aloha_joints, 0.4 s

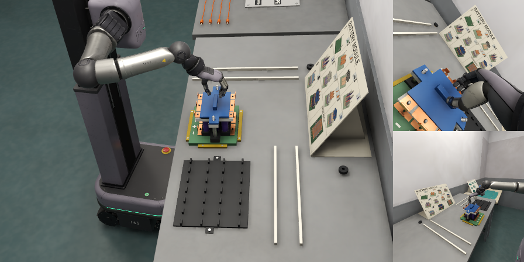R joints 131 83 55 116 -96 -57 20, 481 -271 150, 1 0 -100, 97 25 1, 24, tips 12 21 105, 18 58 105, 3 57 105, -10 58 102. Torso joints 760. Base. Camera 907 -1632 1263, -26 70 -67, 96 27 -9
[2.278, 1.449, 0.962, 2.020, -1.678, -0.997, 0.352, 0.30, 0.012, 0.021, 0.105, 0.018, 0.058, 0.105, 0.003, 0.057, 0.105, -0.010, 0.058, 0.102, 0.760, 0.000, 0.000, 0.000]

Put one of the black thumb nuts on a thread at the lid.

[2.284, 1.440, 0.966, 2.014, -1.668, -1.005, 0.353, 0.30, 0.012, 0.020, 0.105, 0.018, 0.058, 0.105, 0.003, 0.057, 0.105, -0.010, 0.058, 0.102, 0.760, 0.000, 0.000, 0.000]
